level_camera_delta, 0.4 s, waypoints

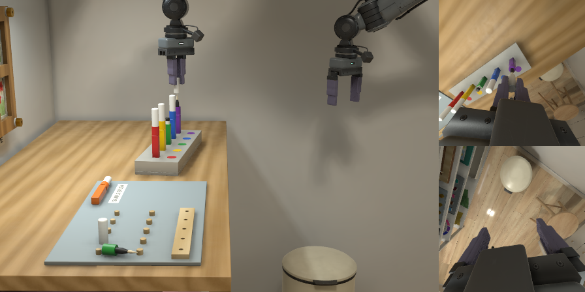R 366 297 1733, 0 100 0, 77 0 64, 94. L -123 243 1732, 0 100 -1, 79 1 61, 16. Base. Camera 437, 0 25 97, 100 0 0

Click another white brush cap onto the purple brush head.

R500500500 L500532501500500500484 B500500500
